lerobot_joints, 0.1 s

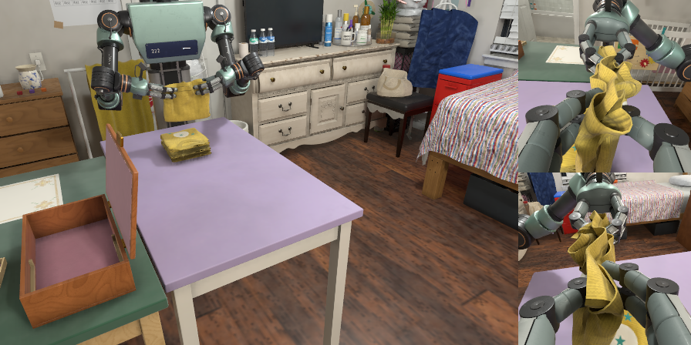R joints 27 11 95 86 -100 31, 519 -76 217, -3 95 -31, 100 2 -2, 0, tips 0 -11 146, 12 4 147, -12 5 146. L joints 23 1 101 77 -97 36, 511 20 217, 3 -96 -28, -100 -5 5, 0, tips 0 9 145, 12 -9 148, -12 -8 148. Torso joints 649. Base. Camera 1868 -244 563, -83 30 -46, 36 93 -3
{"right_j1.pos": 26.7, "right_j2.pos": 10.9, "right_j3.pos": 94.9, "right_j4.pos": 86.2, "right_j5.pos": -99.7, "right_j6.pos": 30.9, "right_grip.pos": 0, "right_thumb_x.pos": 0.0, "right_thumb_y.pos": -10.9, "right_thumb_z.pos": 146.3, "right_index_x.pos": 11.5, "right_index_y.pos": 4.4, "right_index_z.pos": 147.0, "right_middle_x.pos": -11.5, "right_middle_y.pos": 4.9, "right_middle_z.pos": 146.3, "left_j1.pos": 22.7, "left_j2.pos": 1.5, "left_j3.pos": 100.7, "left_j4.pos": 76.9, "left_j5.pos": -96.9, "left_j6.pos": 35.5, "left_grip.pos": 0, "left_thumb_x.pos": 0.0, "left_thumb_y.pos": 9.1, "left_thumb_z.pos": 145.4, "left_index_x.pos": 11.5, "left_index_y.pos": -8.6, "left_index_z.pos": 147.8, "left_middle_x.pos": -11.5, "left_middle_y.pos": -8.1, "left_middle_z.pos": 147.8, "t1.pos": 649.2, "forward.pos": 0.0, "left.pos": 0.0, "turn_left.pos": 0.0}

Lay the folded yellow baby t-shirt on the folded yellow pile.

{"right_j1.pos": 26.8, "right_j2.pos": 11.0, "right_j3.pos": 94.5, "right_j4.pos": 86.2, "right_j5.pos": -99.8, "right_j6.pos": 31.6, "right_grip.pos": 0, "right_thumb_x.pos": 0.0, "right_thumb_y.pos": 18.8, "right_thumb_z.pos": 128.8, "right_index_x.pos": 11.5, "right_index_y.pos": -18.6, "right_index_z.pos": 134.3, "right_middle_x.pos": -11.5, "right_middle_y.pos": -16.6, "right_middle_z.pos": 134.4, "left_j1.pos": 22.8, "left_j2.pos": 1.4, "left_j3.pos": 100.4, "left_j4.pos": 76.9, "left_j5.pos": -97.0, "left_j6.pos": 36.1, "left_grip.pos": 0, "left_thumb_x.pos": 0.0, "left_thumb_y.pos": -19.2, "left_thumb_z.pos": 128.8, "left_index_x.pos": 11.5, "left_index_y.pos": 15.7, "left_index_z.pos": 134.7, "left_middle_x.pos": -11.5, "left_middle_y.pos": 15.8, "left_middle_z.pos": 134.7, "t1.pos": 649.2, "forward.pos": 0.0, "left.pos": 0.0, "turn_left.pos": 0.0}
